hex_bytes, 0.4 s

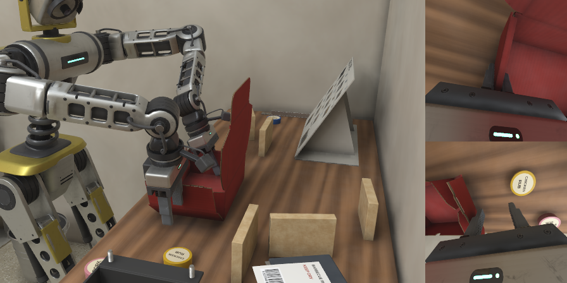R -80 430 780, 5 98 17, -25 18 -95, 54. L 18 496 1130, 43 90 -12, -25 -1 -97, 10. Base. Camera 515, 0 34 94, 100 0 0

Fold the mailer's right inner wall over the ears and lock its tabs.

8195F88168E799B82966D800800800800800800EC0800800800
